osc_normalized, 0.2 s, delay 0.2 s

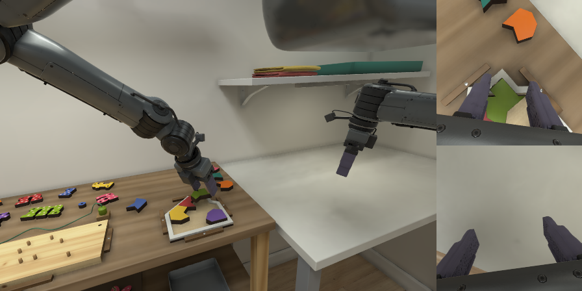R 214 -245 98, 17 12 -98, 57 -82 0, 94. L 340 174 53, 30 -36 -88, -78 -63 -1, 52. Base. Camera -221 325 365, 90 -32 -29, -35 -94 -4

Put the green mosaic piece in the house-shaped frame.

[0.000, 0.000, 0.000, 0.000, 0.000, 0.000, -1.00, 0.003, 0.000, -0.004, 0.000, 0.000, 0.000, 0.10, 0.000, 0.000, 0.000]
